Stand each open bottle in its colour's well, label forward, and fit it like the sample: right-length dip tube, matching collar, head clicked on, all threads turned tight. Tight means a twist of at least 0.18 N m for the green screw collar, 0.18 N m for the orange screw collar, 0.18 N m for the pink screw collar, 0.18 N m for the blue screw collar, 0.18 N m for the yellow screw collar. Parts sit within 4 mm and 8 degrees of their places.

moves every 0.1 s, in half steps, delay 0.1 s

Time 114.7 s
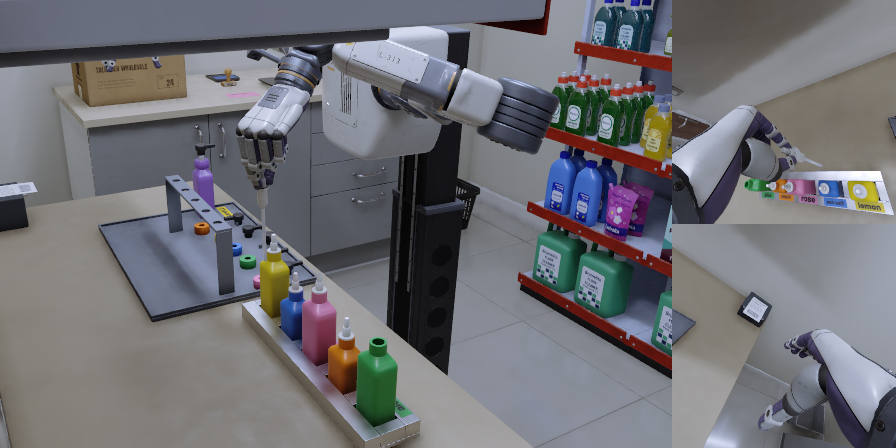C524 R374586682500600500410500456096t515488623i521606624m504606625r487607622l472604602e444571751 L478592487500600500559500581001t515466625i516445626m506455563r490457556l478458551e573572501

L571500411
L574502414
L576502413e538536523
L577502415
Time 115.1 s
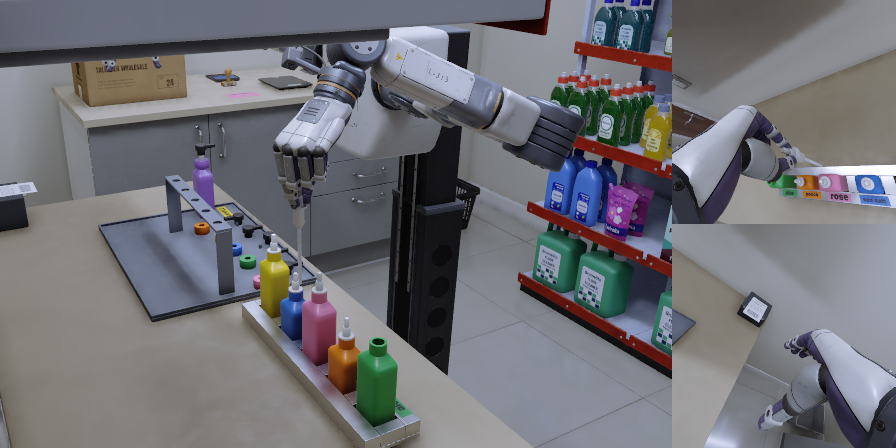C524 R374586682500600500410500456096t515488623i521606624m504606625r487607622l472604602e444571751 L493592468500600500559500581001t515466625i516445626m506455563r490457556l478458551e582579505

L577500417
L578500416
L575502422
L561508436498500501500
